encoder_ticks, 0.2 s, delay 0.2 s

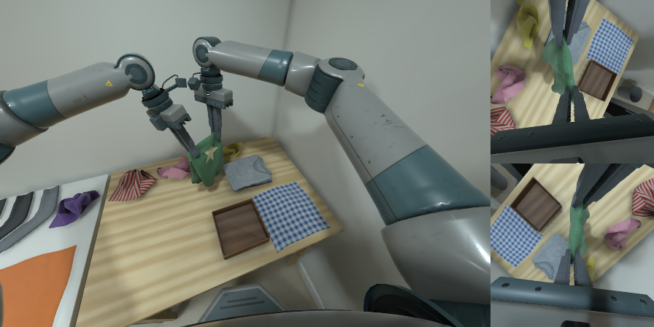R joints 97 6 -88 68 104 -96 -76, 651 44 283, -13 5 -99, 64 77 -5, 8. L joints 92 40 -80 108 -76 86 29, 560 120 283, -6 -29 -96, -64 -73 26, 7. Torso joints 736. Base. Camera 136 -8 661, 68 -8 -73, -11 -99 0
3157,2118,1047,2827,3227,956,1179,8,3093,2501,1142,3276,1184,3027,2379,7,736,0,0,2048

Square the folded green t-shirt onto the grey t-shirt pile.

3155,2137,1051,2766,3203,914,949,6,3090,2424,1141,3231,1168,2977,2552,5,736,0,0,2048
